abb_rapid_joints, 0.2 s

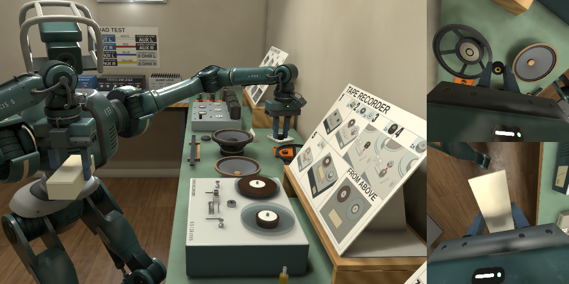R joints 121 55 -82 119 123 -109 126, 322 -214 230, 0 0 -100, 82 57 0, 51. L joints 120 51 -115 59 -73 99 -37, 531 446 170, -1 -1 -100, -68 -74 1, 25. Torso joints 251. Base. Camera 936 -611 561, -50 79 -35, 84 54 1
T_ROB_R: MoveAbsJ [121.4,55.3,-82.3,118.9,123.4,-109.1,126.2], vmax, fine, tool0;
T_ROB_R: g_MoveTo 51.3;
T_ROB_L: MoveAbsJ [120.3,50.7,-114.7,59.2,-73.1,99.4,-36.8], vmax, fine, tool0;
T_ROB_L: g_MoveTo 24.7;
Set_torso [251.0];
Set_base [0.0,0.0,0.0];

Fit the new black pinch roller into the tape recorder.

T_ROB_R: g_MoveTo 41.4;
T_ROB_L: MoveAbsJ [121.5,51.2,-114.0,67.8,-72.1,98.5,-21.6], vmax, fine, tool0;
T_ROB_L: g_MoveTo 0.3;
Set_base [0.0,-0.2,0.0];
